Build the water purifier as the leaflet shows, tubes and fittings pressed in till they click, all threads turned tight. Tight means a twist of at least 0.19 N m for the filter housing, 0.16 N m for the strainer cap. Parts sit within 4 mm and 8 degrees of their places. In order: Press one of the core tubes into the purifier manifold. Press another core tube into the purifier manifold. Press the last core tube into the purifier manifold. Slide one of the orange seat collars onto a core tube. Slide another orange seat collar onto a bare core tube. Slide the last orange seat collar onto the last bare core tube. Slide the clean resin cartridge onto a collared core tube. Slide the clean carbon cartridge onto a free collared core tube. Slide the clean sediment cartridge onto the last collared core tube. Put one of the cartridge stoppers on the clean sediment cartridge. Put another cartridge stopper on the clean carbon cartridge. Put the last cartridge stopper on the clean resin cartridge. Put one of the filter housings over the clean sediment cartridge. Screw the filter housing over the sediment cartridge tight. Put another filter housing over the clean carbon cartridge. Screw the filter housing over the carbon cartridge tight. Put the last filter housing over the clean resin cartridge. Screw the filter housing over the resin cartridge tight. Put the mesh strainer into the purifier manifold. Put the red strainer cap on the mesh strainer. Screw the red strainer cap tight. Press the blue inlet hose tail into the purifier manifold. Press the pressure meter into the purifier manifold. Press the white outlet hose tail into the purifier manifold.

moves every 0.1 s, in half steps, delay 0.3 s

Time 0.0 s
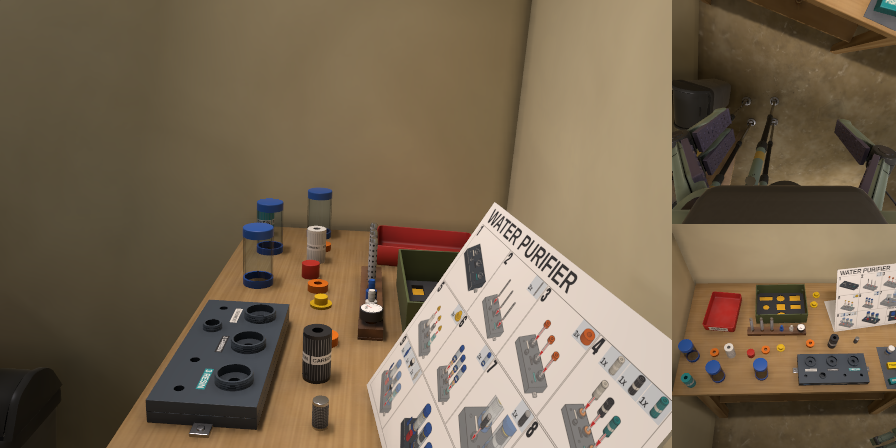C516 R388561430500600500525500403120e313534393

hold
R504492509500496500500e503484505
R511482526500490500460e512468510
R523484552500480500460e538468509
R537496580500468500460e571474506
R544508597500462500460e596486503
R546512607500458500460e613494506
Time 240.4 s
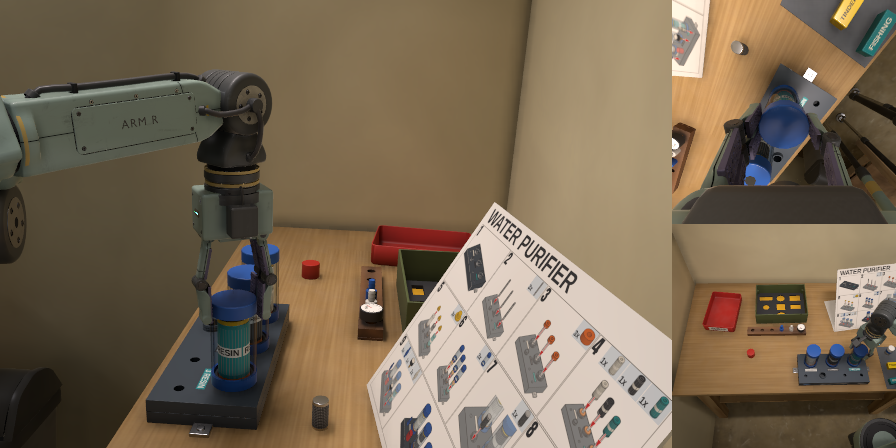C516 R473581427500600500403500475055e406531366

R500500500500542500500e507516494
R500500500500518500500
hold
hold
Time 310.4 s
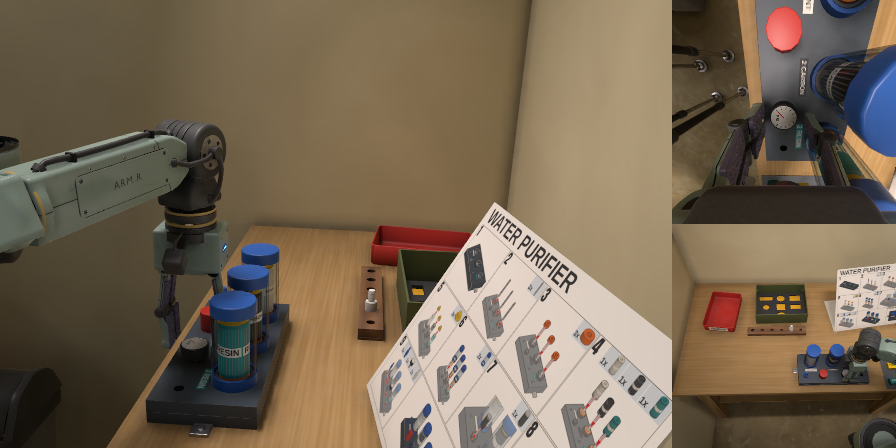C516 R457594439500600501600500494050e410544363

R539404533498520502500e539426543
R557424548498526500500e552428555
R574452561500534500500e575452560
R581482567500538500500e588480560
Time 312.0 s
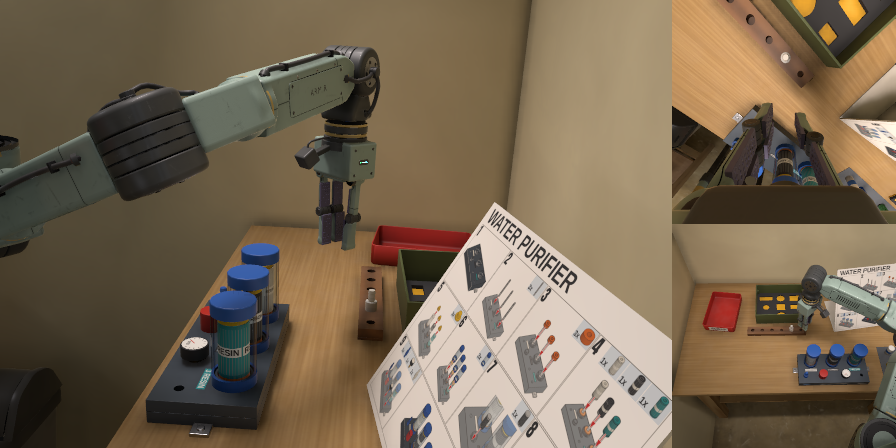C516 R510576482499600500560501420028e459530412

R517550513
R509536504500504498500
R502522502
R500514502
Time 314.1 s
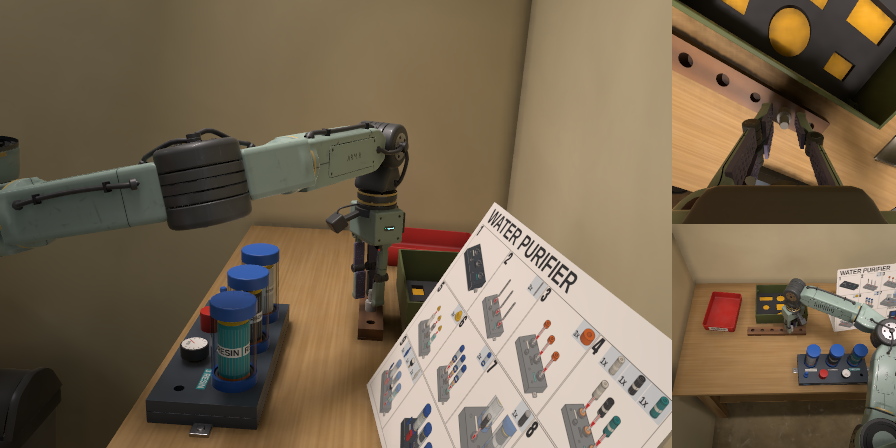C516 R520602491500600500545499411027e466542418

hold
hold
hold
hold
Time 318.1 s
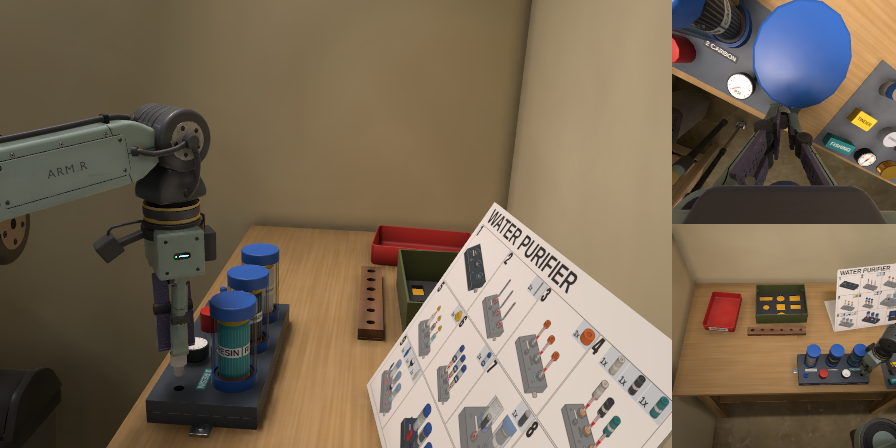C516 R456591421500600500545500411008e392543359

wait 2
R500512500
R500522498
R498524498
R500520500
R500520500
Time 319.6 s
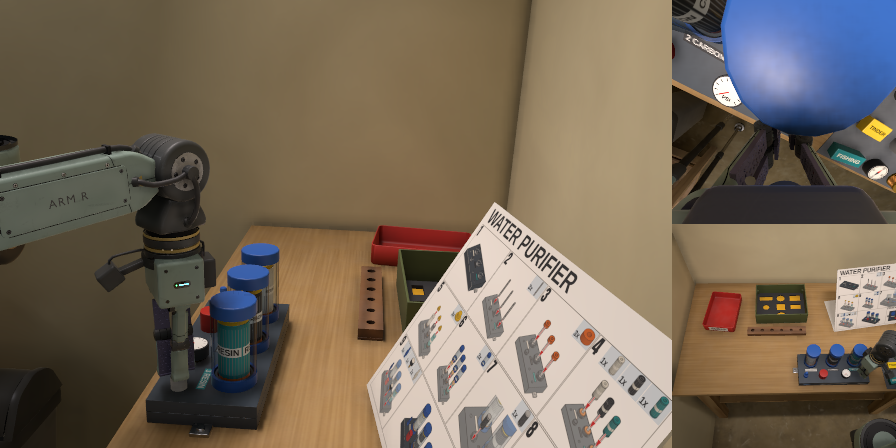C516 R456599421500600500545500411008e391548358

R500514500
R500508500
R500500500
R500496500
R500494500
hold
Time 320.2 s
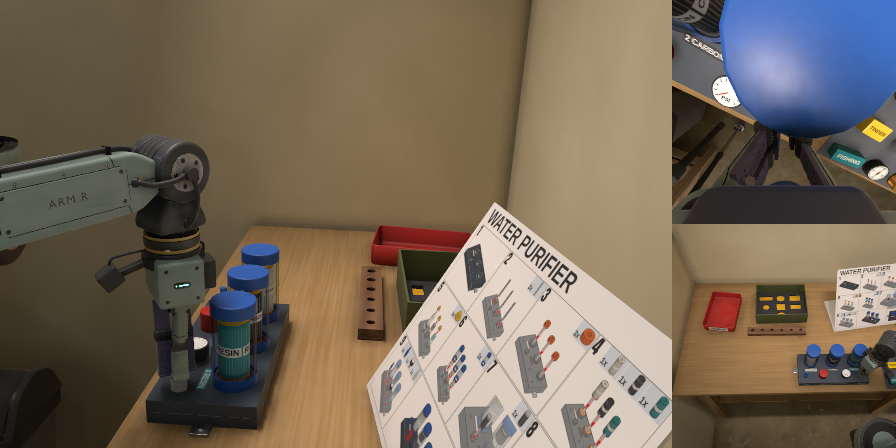C516 R456599421500600500545500411008e391547359

hold
R500494500500500500518
hold
hold
hold
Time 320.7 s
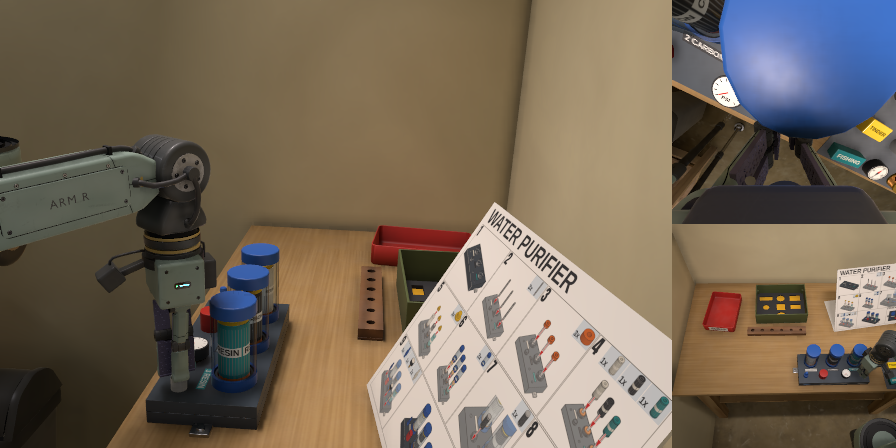C516 R456599421500600500545500411008e391548359

hold
hold
hold
hold
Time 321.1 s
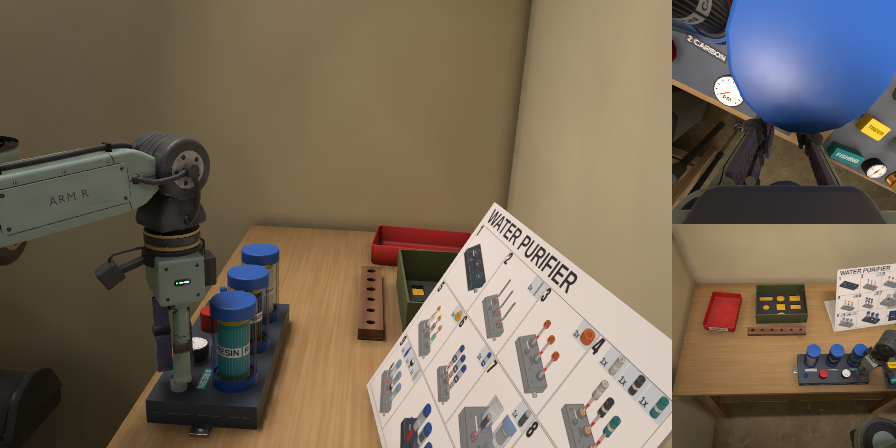C516 R456599421500600500545500411026e391547359

R500480500
R500456500
R500428500
R500410498e498456511
R500398498e499448515
R500400500500500500540e501448516
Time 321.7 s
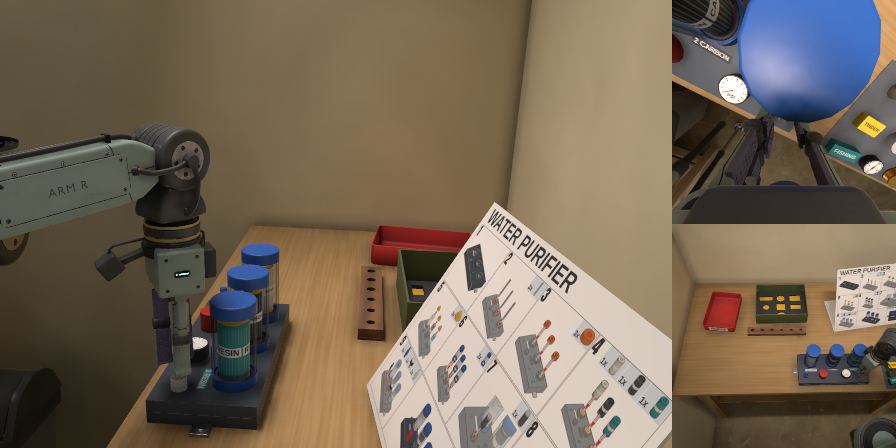C516 R456593421500600500545500411026e391544359

R500418502500500502540
R500434500500500502540
R500454500500500500540
R500470500500500500540
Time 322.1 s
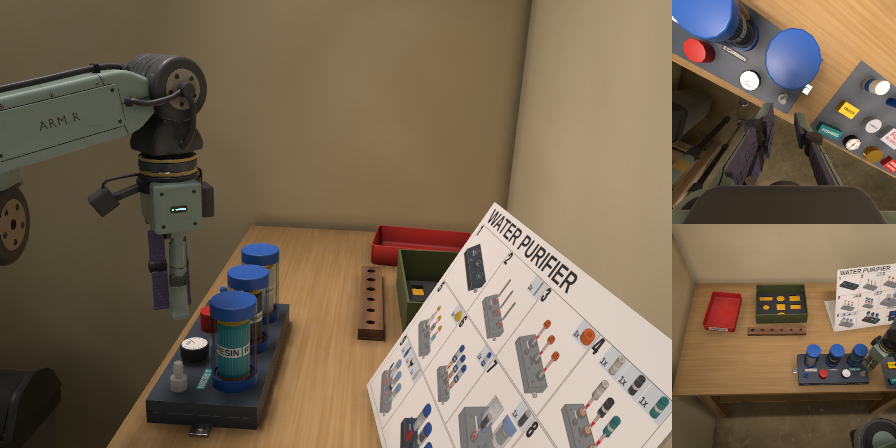C516 R456573421501600500545500411029e392534362

R500484500
R500488500
R500494500
hold
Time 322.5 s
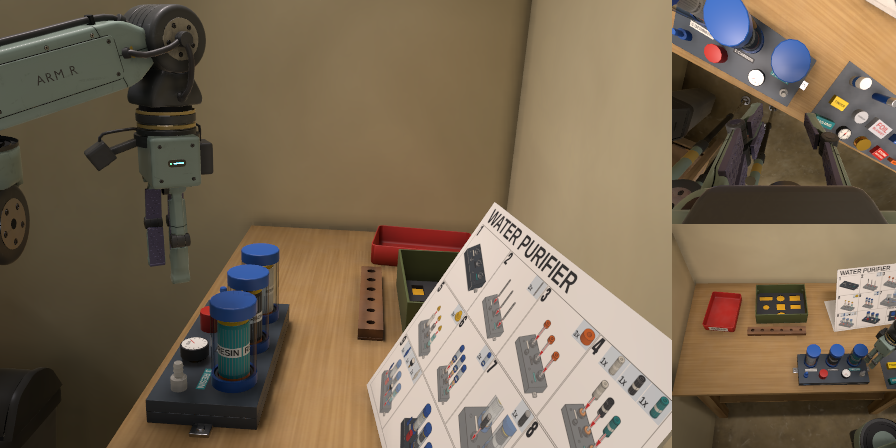C516 R456564421501600500545500411057e392532363

hold
hold
hold
hold
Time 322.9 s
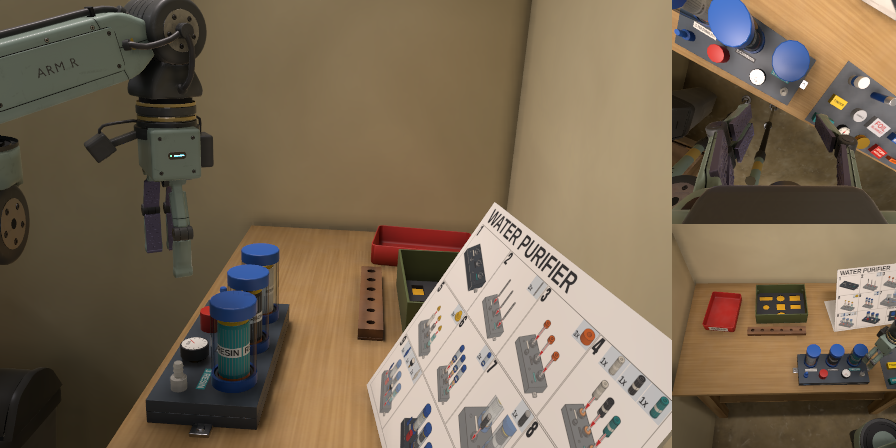C516 R456563421500600500545500411080e392531364

hold
hold
hold
hold
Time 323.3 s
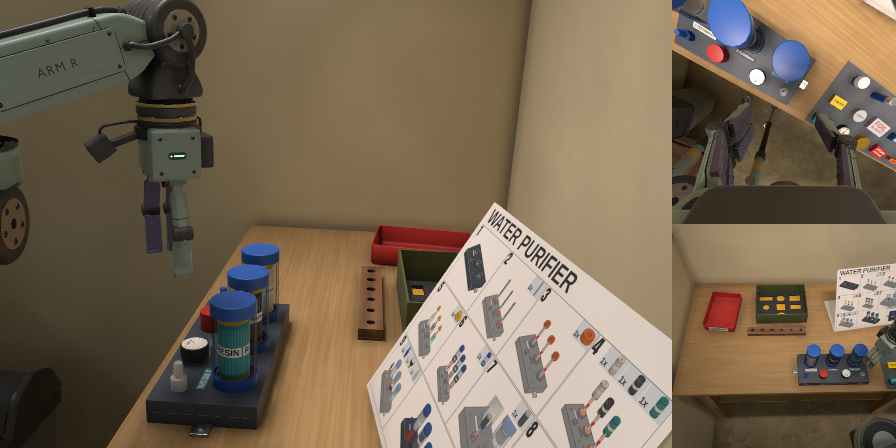C516 R456563421500600500545500411080e393531364

hold
hold
hold
hold
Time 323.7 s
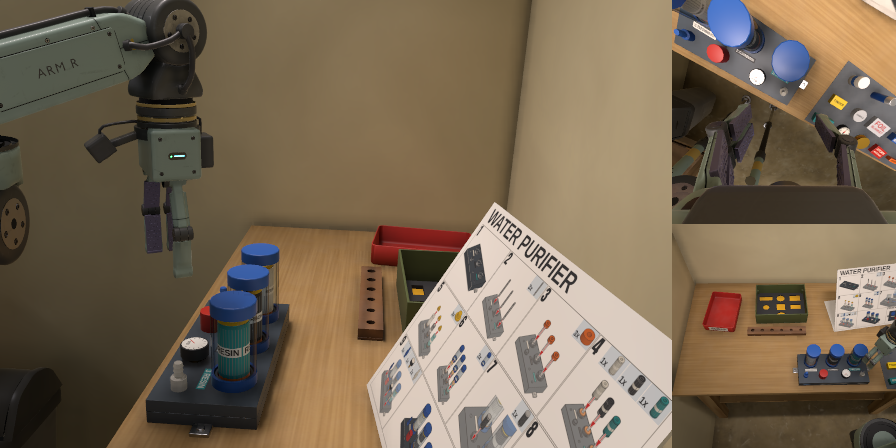C516 R456563421500600500545500411080e393531364

done
